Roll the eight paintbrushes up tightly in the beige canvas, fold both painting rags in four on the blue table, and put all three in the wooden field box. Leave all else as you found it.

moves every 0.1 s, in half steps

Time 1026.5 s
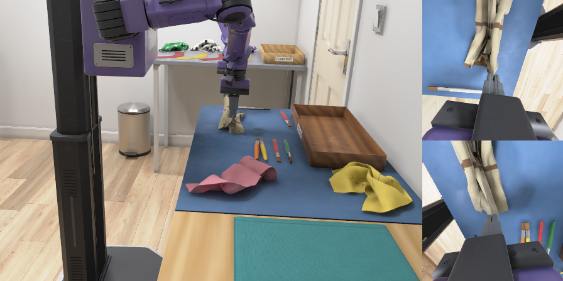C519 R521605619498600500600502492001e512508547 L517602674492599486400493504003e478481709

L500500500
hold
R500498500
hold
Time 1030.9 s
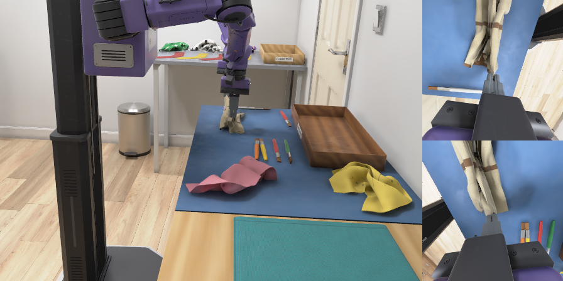C519 R521605619499600500600501492001e512508547 L517602674492599486400493504003e478481709

hold
hold
hold
hold
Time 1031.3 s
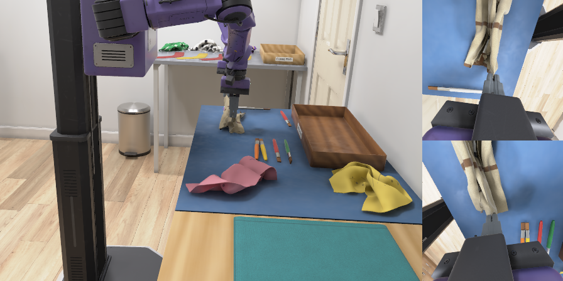C519 R521605619499600500600501492001e512508547 L517602674492599486400493504003e478481709

hold
hold
hold
hold
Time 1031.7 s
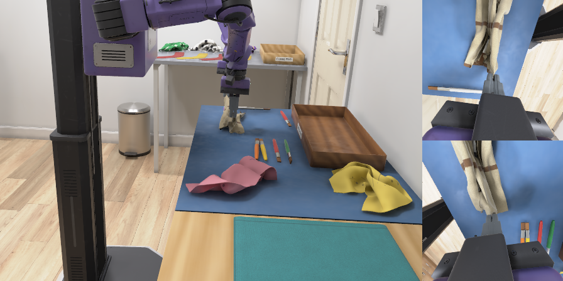C519 R521605619499600500600501492001e512508547 L517602674492599486400493504003e478481709

hold
hold
hold
hold
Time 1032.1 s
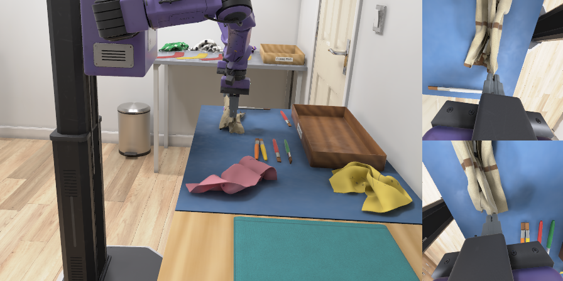C519 R521605619499600500600501492001e512508547 L517602674492599486400493504003e478481709

hold
hold
hold
hold
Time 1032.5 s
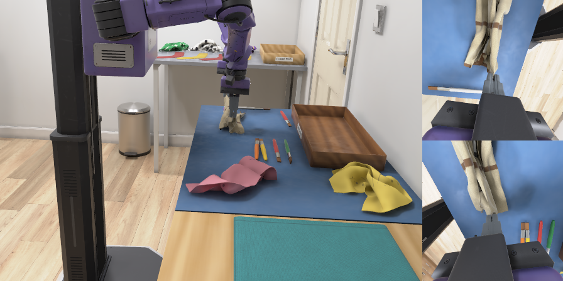C519 R521605619499600500600501492001e512508547 L517602674492599486400493504003e478481709

hold
hold
hold
hold
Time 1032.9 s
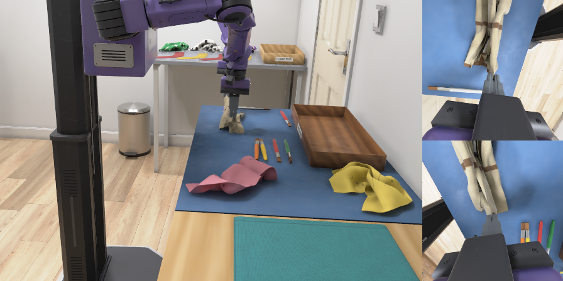C519 R521605619499600500600501492001e512508547 L517602674492599486400493504003e478481709

hold
hold
hold
hold
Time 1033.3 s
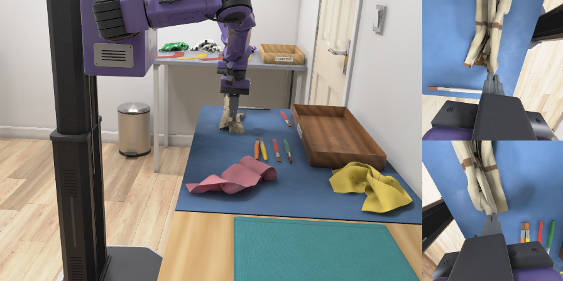C519 R521605619499600500600501492001e512508547 L517602674492599486400493504003e478481709

hold
hold
hold
hold
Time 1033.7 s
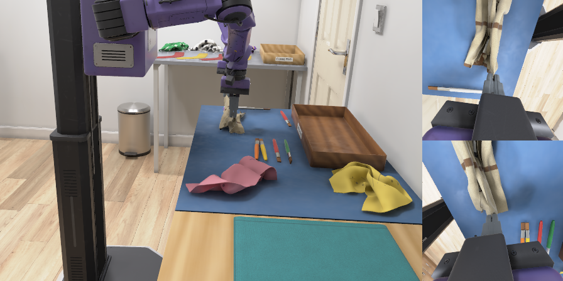C519 R521605619499600500600501492001e512508547 L517602674492599486400493504003e478481709

hold
hold
hold
hold
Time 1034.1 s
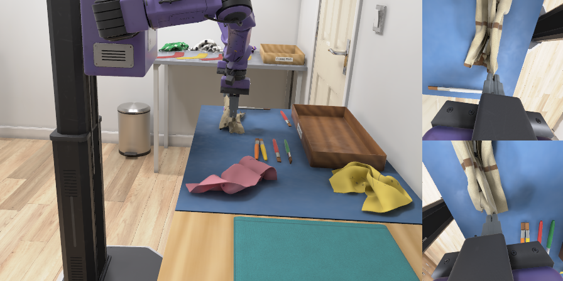C519 R521605619499600500600501492001e512508547 L517602674492599486400493504003e478481709

hold
hold
hold
hold
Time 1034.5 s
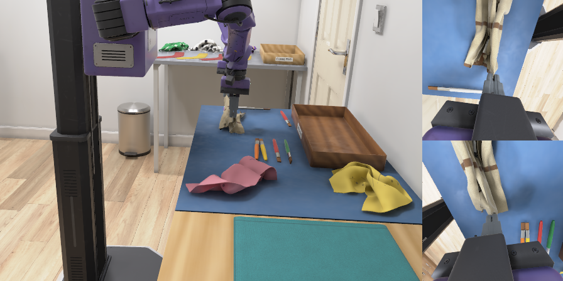C519 R521605619499600500600501492001e512508547 L517602674492599486400493504003e478481709

hold
hold
hold
hold
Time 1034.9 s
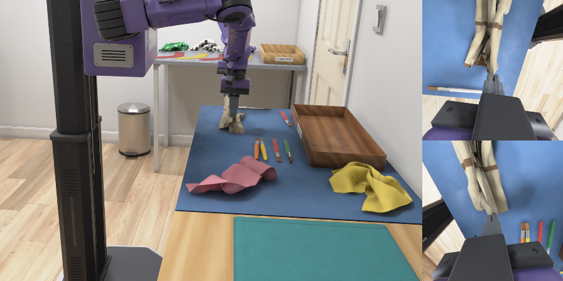C519 R521605619499600500600501492001e512508547 L517602674492599486400493504003e478481709

L506500500
R503500500 L510500499502500499500
R507500499 L521500497
R509502498 L531500497500500497500
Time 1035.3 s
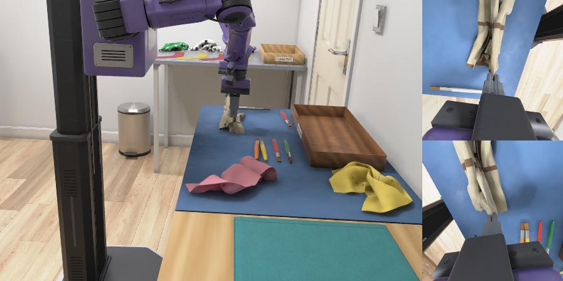C519 R522605619499600500600501492001e512508547 L520602674493599486400493504003e479481708

R511502498500500497500 L539500496499500496500
R514502498 L544502496
R517500498 L544502496500500494500
R517500498 L546504495
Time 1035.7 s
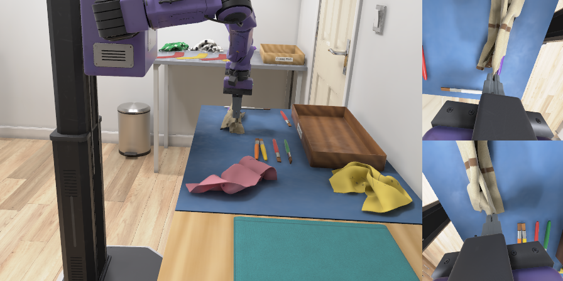C519 R524605619500600500600500492001e512508547 L527602673495599486400496504003e482483707

R519502497 L544506493502500496500
R520506496e503516495 L543512492502500496500
R523508496 L543516492503500495500
R523512496 L540520491503500495500
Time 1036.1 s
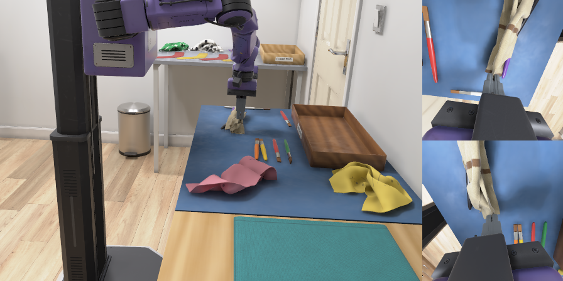C519 R528606618500600500600500492001e513510546 L534604672497599488400498505003e486486705

R523512496499500498500 L540524491503500495500
R523514496 L537526491503500495500
R521516497 L536528493
R520518496 L533528492
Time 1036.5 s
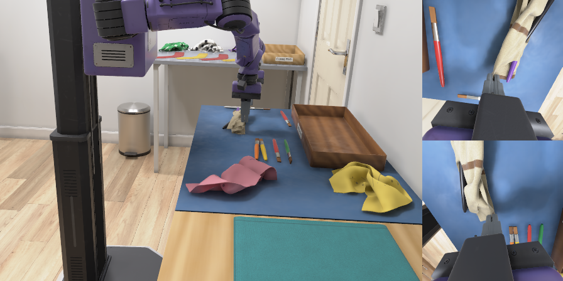C519 R532609618500600500600500492001e513513547 L541609671499599489400500505003e492489701

R520520496 L530530492
R517520496 L526530493
R513516497 L519524494
R509512498 L511516498
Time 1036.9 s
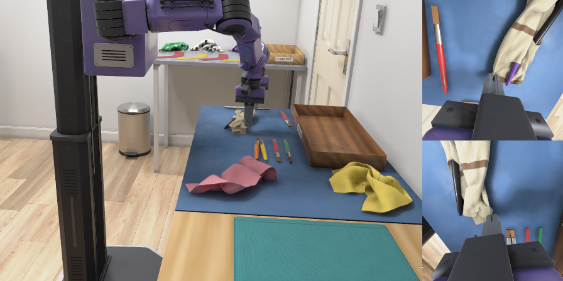C519 R535612617500600500600500492001e513515548 L545613670499599489400500505003e496494699

hold
L503502500
hold
hold
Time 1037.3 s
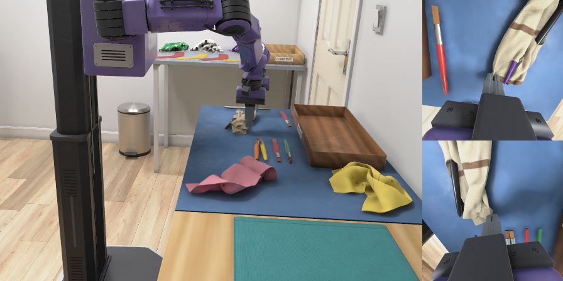C519 R535613617500600500600500492001e513516548 L545614670500599489400500505003e497495698

hold
hold
hold
hold
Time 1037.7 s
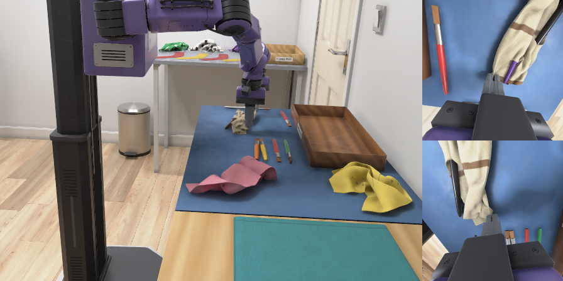C519 R535613617500600500600500492001e513516548 L545614670500599489400500505003e497495698

hold
hold
hold
hold
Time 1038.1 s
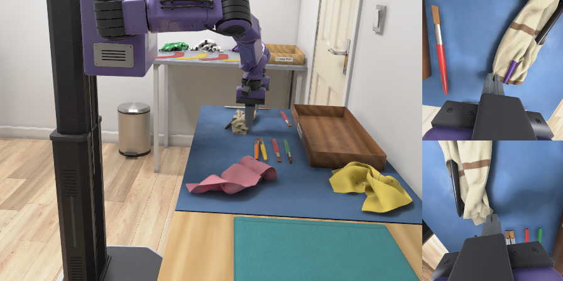C519 R535613617500600500600500492001e513516548 L545614670500599489400500505003e497495698

hold
hold
hold
hold
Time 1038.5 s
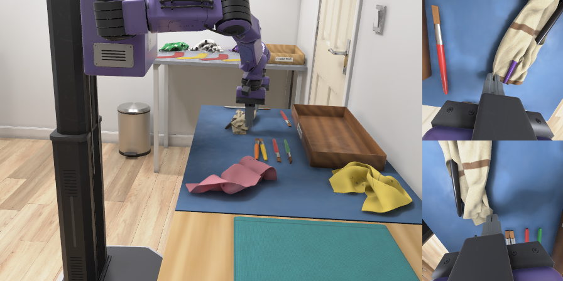C519 R535613617500600500600500492001e513516548 L545614670500599489400500505003e497495698

hold
hold
hold
hold
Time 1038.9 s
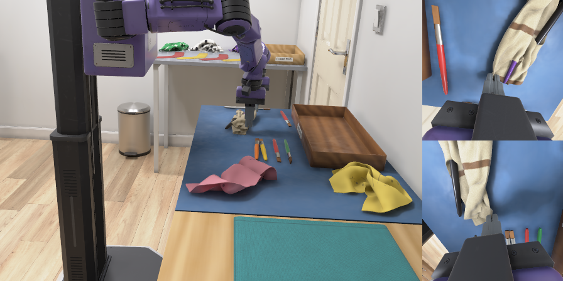C519 R535613617500600500600500492001e513516548 L545614670500599489400500505003e497495698

hold
hold
hold
hold
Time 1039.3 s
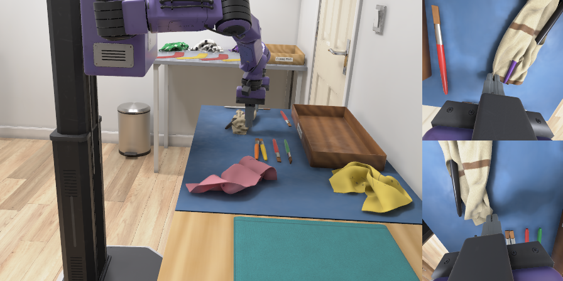C519 R535613617500600500600500492001e513516548 L545614670500599489400500505003e497495698

hold
hold
hold
hold
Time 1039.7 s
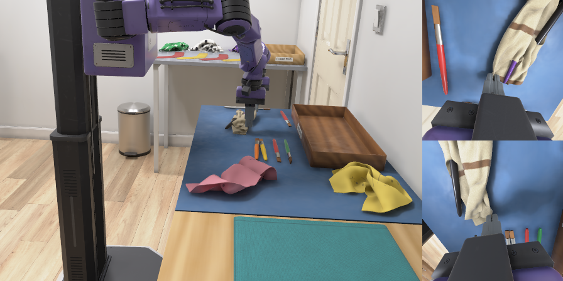C519 R535613617500600500600500492001e513516548 L545614670500599489400500505003e497495698

hold
hold
hold
hold
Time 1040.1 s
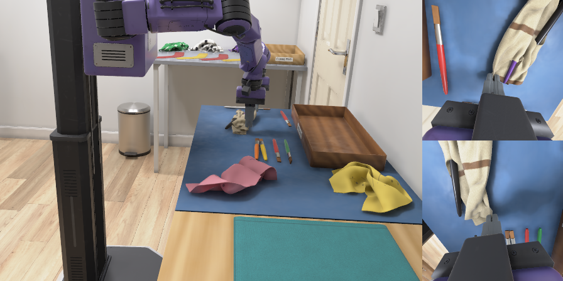C519 R535613617500600500600500492001e513516548 L545614670500599489400500505003e497495698

hold
hold
hold
hold
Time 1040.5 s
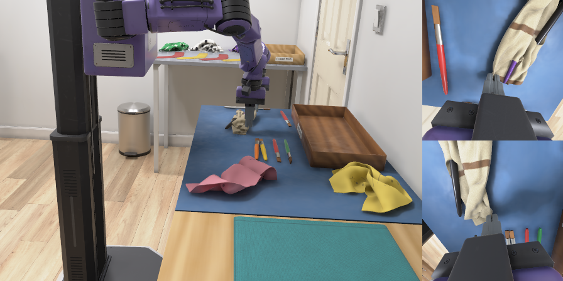C519 R535613617500600500600500492001e513516548 L545614670500599489400500505003e497495698

hold
hold
hold
hold
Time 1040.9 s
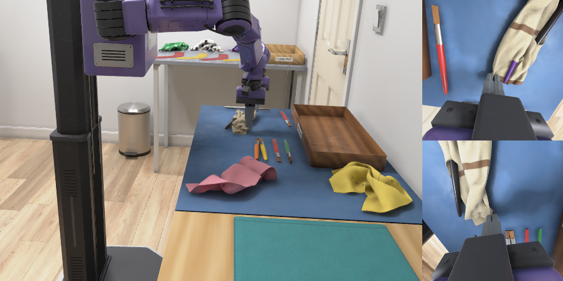C519 R535613617500600500600500492001e513516548 L545614670500599489400500505003e497495698

hold
hold
hold
hold
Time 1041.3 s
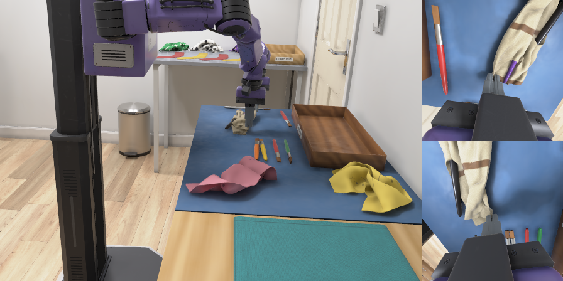C519 R535613617500600500600500492001e513516548 L545614670500599489400500505003e497495698

hold
hold
hold
hold
